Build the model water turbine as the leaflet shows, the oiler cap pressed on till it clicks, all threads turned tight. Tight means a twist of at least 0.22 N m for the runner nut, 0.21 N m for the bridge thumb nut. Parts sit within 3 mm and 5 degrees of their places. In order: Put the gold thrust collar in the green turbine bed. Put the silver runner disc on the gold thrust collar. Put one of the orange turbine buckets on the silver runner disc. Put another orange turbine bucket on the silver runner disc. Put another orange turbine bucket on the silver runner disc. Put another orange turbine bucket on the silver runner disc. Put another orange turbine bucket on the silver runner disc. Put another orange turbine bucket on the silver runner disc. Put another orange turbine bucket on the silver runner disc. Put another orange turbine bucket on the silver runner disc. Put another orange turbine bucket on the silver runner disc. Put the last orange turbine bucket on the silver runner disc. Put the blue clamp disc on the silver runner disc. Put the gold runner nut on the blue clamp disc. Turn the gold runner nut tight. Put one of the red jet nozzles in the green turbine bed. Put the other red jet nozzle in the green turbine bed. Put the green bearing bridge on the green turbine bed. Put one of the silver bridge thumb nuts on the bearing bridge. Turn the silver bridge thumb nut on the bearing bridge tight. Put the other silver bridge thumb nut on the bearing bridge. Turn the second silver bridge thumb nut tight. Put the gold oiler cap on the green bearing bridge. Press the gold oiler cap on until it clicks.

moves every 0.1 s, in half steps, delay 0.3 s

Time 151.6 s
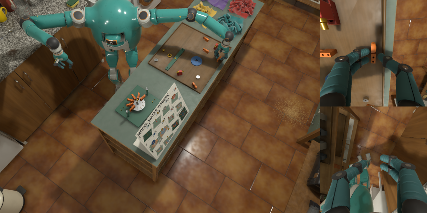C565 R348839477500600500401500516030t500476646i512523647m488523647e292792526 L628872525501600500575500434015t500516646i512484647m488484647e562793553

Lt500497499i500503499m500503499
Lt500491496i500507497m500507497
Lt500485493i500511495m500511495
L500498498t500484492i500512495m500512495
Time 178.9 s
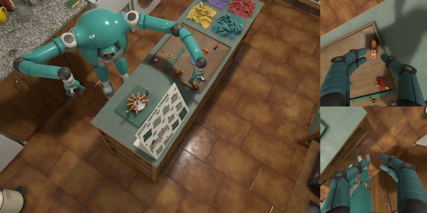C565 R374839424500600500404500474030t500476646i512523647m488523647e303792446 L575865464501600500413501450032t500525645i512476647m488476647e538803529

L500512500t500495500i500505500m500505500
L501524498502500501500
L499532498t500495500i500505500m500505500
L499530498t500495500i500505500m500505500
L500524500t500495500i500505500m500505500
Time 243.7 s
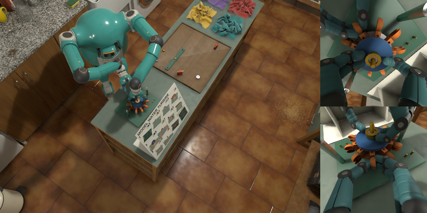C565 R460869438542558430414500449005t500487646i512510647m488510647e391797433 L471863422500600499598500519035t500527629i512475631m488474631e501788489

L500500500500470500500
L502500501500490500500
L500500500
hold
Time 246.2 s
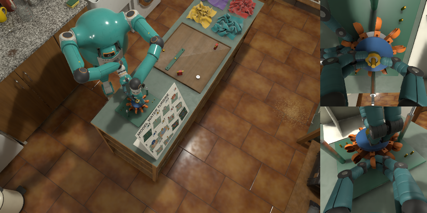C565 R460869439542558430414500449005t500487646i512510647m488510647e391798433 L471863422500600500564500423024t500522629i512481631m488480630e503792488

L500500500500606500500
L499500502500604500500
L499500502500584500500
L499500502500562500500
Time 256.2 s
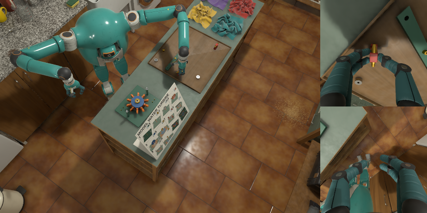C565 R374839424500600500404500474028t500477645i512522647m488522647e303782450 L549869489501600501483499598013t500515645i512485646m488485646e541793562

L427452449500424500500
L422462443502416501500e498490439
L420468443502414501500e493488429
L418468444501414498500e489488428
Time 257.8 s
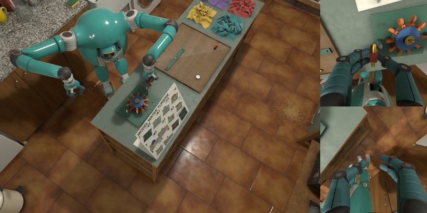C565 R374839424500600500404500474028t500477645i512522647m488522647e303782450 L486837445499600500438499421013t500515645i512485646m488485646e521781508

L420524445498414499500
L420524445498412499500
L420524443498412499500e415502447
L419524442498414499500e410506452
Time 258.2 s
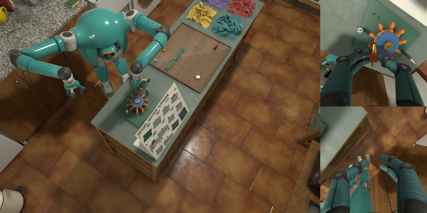C565 R374839424500600500404500474028t500477645i512522647m488522647e303782450 L468841432498600499499499400013t500515645i512485646m488485646e507781494

L423534448500418500500e409520454
L434548455498430499500
L457558469498454499500
L483562487498478501500
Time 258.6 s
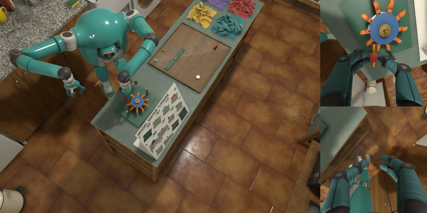C565 R374839424500600500404500474028t500477645i512522647m488522647e303782450 L451847419500600499560499420013t500515645i512485646m488485646e487784483

L497552497
L500534500
L500516500
hold
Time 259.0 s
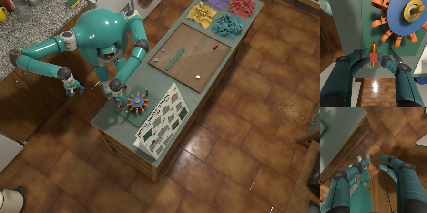C565 R374839424500600500404500474028t500477645i512522647m488522647e303782450 L443859414500600498581499441013t500515645i512485646m488485646e480791479

L500500500
hold
hold
L500504500504500501500
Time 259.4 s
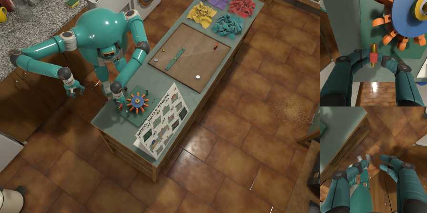C565 R374839424500600500404500474028t500477645i512522647m488522647e303782450 L443862414500600497581499441013t500515645i512485646m488485646e480792479

L501510498
L501514498504500501500
L500516500
L500518500
L500520500
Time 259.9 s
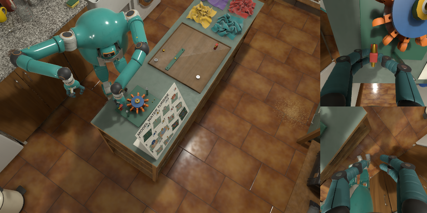C565 R374839424500600500404500474028t500477645i512522647m488522647e303782450 L443864414499600500581501441013t500515645i512485646m488485646e479794478

hold
L500504500
L500502500
hold
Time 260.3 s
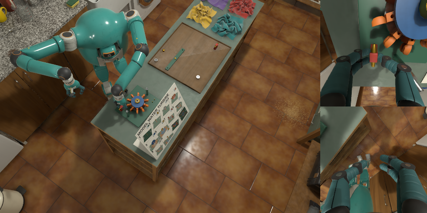C565 R374839424500600500404500474028t500477645i512522647m488522647e303782450 L443868414499600500581501441013t500515645i512485646m488485646e479796478

hold
Lt500493498i500505499m500505499
L500500500t500501500i500501500m500501500
L500498500t500502500i500499500m500499500
L500496500t500503500i500497500m500497500
L500486500t500503500i500496500m500496500
L500476500
L500482500t500502500
L500494500i500498500
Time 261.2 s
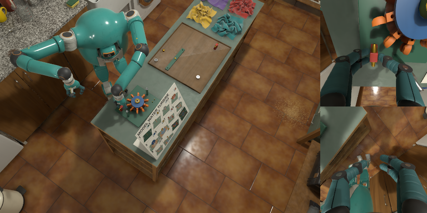C565 R374839424500600500404500474028t500477645i512522647m488522647e303782450 L443866414499600500581501441019t500519646i512482647m488482647e479795478

Lt500501500m500499500
hold
L500496500t500501500
L500478500
L505458505
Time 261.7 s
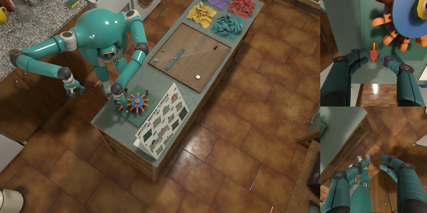C565 R374839424500600500404500474028t500477645i512522647m488522647e303782450 L443864414499600500581501441024t500521646i512480647m488480647e479794478

L523442521
L545436541
L562452559
L572472568
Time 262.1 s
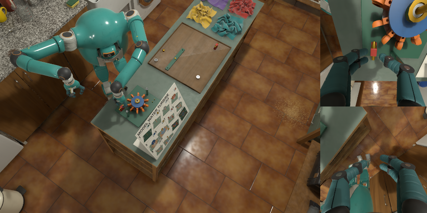C565 R374839424500600500404500474028t500477645i512522647m488522647e303782450 L445856416499600500581501441025t500522646i512479647m488480647e482788480

L578480570
L580482572
L577484573e578474571
L578486571e569476573
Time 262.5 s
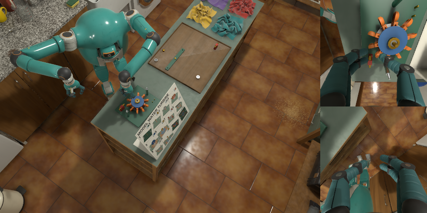C565 R374839424500600500404500474028t500477645i512522647m488522647e303782450 L460848430499600499581501441025t500522646i512479647m488480647e502780492

L580490572
L579496574502500499500
L579494574
L579498574
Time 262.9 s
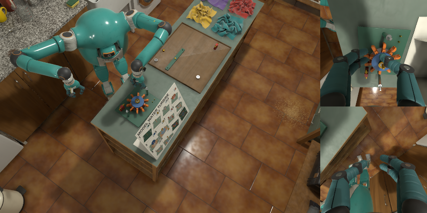C565 R374839424500600500404500474028t500477645i512522647m488522647e303782450 L477845446499600500581501441025t500522646i512479647m488480647e518775508

L578500571
L578500571
L578500571e532506592
L580500572e526506594
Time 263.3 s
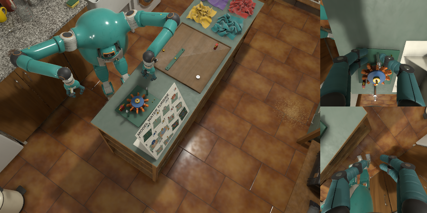C565 R374839424500600500404500474028t500477645i512522647m488522647e303782450 L495844462499600499581500441025t500522646i512479647m488480647e531776528

L578500571
L577502573
L579500574
L578500571
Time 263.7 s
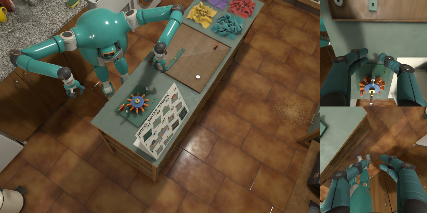C565 R374839424500600500404500474028t500477645i512522647m488522647e303782450 L512844478499600500581500441025t500522646i512479647m488480647e537778549

L578500571
L578500571
L578500571500500500500
L580498572
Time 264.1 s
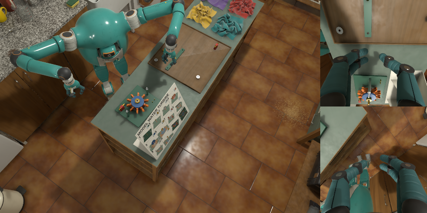C565 R374839424500600500404500474028t500477645i512522647m488522647e303782450 L529844495499600500581500441025t500522646i512479647m488480647e538783569

L580500572
L578500571
L578500571e485518546
L580500572
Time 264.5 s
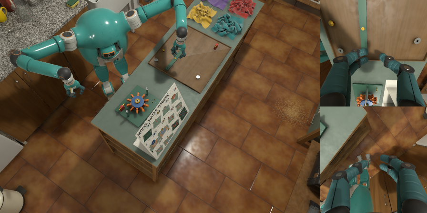C565 R374839424500600500404500474028t500477645i512522647m488522647e303782450 L547844511499600500581500441025t500522646i512479647m488480647e534786585

L578500571
L577500573
L578500571
L580500572
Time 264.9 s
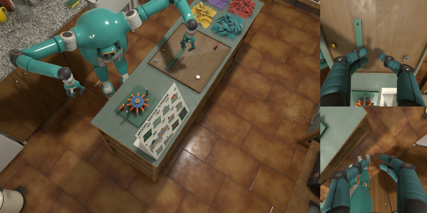C565 R374839424500600500404500474028t500477645i512522647m488522647e303782450 L564844527499600500581501441025t500522646i512479647m488480647e531789594

L580500572
L578500571e502506499
L578500571
L578500570499500498500
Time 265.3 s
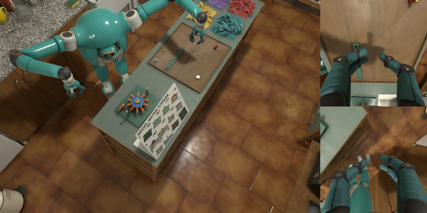C565 R374839424500600500404500474028t500477645i512522647m488522647e303782450 L581844544499600500581501441025t500522646i512479647m488480647e529789597

L578502570
L577500567
L562500555
L545500540
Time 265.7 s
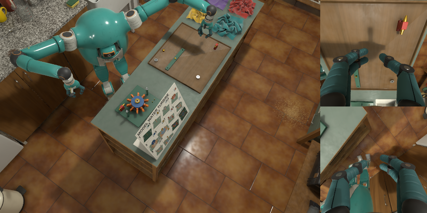C565 R374839424500600500404500474028t500477645i512522647m488522647e303782450 L599844560499600499581500441025t500522646i512479647m488480647e531789592

L526500520
L509500505
hold
hold
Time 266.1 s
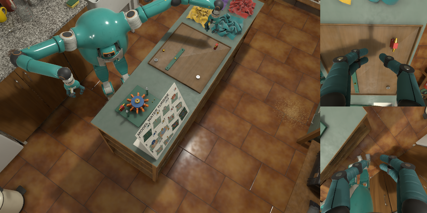C565 R374839424500600500404500474028t500477645i512522647m488522647e303782450 L609844569500600500581500441025t500522646i512479647m488480647e535788583

B498502497
B494508491
B489516482
B484524473
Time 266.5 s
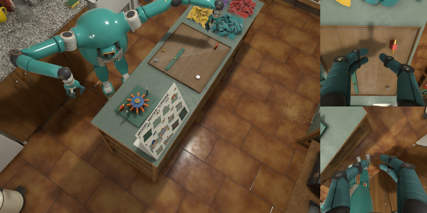C565 R373839424500600500403500474028t500477645i512522647m488522647e303782450 L609844569500600500581500441025t500522646i512479647m488480647e536788583

B481529467
B479531465
B480529467
B483525471
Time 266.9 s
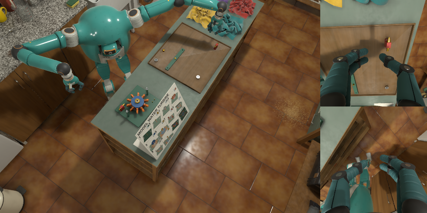C565 R370839436500600500402500481028t500477645i512522647m488522647e302782468 L616844563500600500576500435025t500522646i512479647m488480647e544788583

B487518478
B493510488
hold
hold
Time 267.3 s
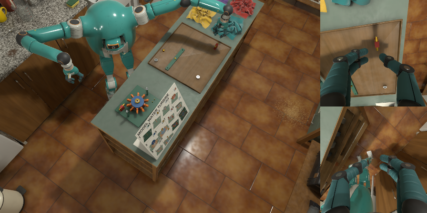C565 R368838452500600500401500490028t500477645i512522647m488522647e303782489 L624844556500600500570500429025t500522646i512479647m488480647e554788582

hold
hold
hold
hold
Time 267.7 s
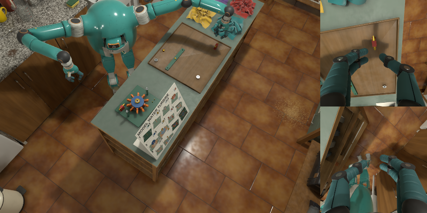C565 R367839452500600500400500490028t500477645i512522647m488522647e303782490 L624843555500600500570500428025t500522646i512479647m488480647e554788582

hold
L500524498500492500500t500503500i500497500m500497500
L504550498500484500500t500506500i500494500m500493500
L506566501502480500500t500506500
